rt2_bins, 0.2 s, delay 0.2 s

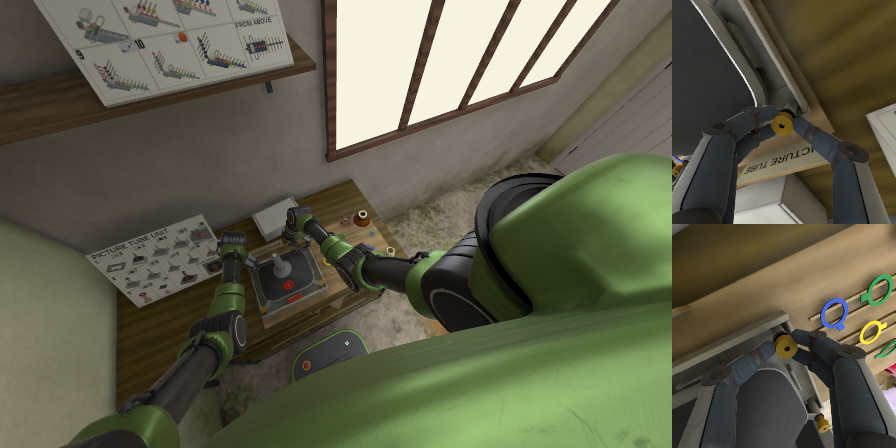R 581 -94 882, -7 -23 -97, -29 -93 24, 16, tips 0 -17 145, 12 16 147, -12 15 147. L 584 154 883, -15 -18 -97, 60 77 -23, 15, tips 0 17 145, 12 -15 146, -12 -15 146. Base. Camera 98 -29 1820, 47 -23 -85, -43 -90 0

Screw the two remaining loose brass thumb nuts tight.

0 128 128 128 128 128 91 253 128 128 128 128 128 128 128 128 128 129 127 128 128 128 92 254 128 128 128 128 128 128 128 128 128 128 128 128
